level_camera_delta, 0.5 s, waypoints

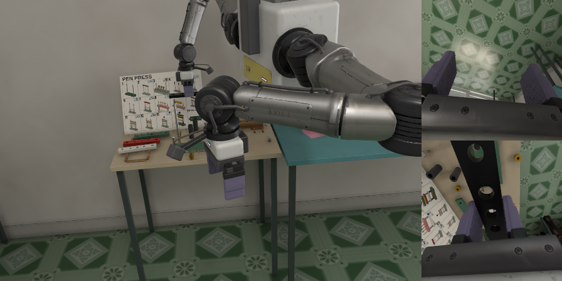R -142 593 1664, 0 100 -5, 3 -5 -100, 32. L -5 440 701, 0 100 0, -30 0 95, 94. Base. Camera 1628, -4 45 89, 100 8 0

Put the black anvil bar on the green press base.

R500692501500499500468 L500500500 B500500500
